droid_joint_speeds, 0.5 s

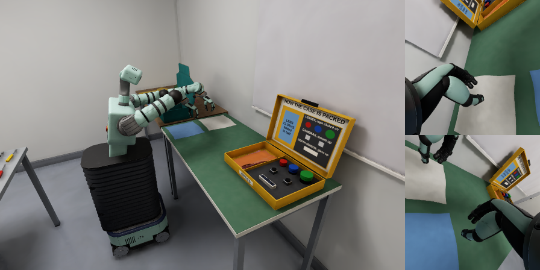R joints 127 18 -96 73 -133 117 -96, 563 49 939, 0 1 -100, 70 -71 -1, 25, tips 13 21 104, 18 59 105, 4 58 105. L joints 95 40 -53 52 108 -78 5, 725 121 942, 1 1 -100, -70 71 0, 26, tips 13 -20 105, 18 -58 106, 3 -59 105. Torso joints 152. Base. Camera 110 -1383 1556, 30 83 -46, 93 -36 -4

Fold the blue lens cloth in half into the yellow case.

[0.00, 0.00, 0.00, 0.00, 0.00, 0.00, 0.00, 0.68, 0.000, 0.000, 0.000, 0.000, 0.000, 0.000, 0.000, 0.000, 0.000, 0.00, 0.00, 0.00, -0.01, 0.00, 0.00, 0.00, 0.68, 0.000, 0.000, 0.000, 0.000, 0.000, 0.000, 0.000, 0.000, 0.000, 0.000, -0.006, 0.011, 0.012]
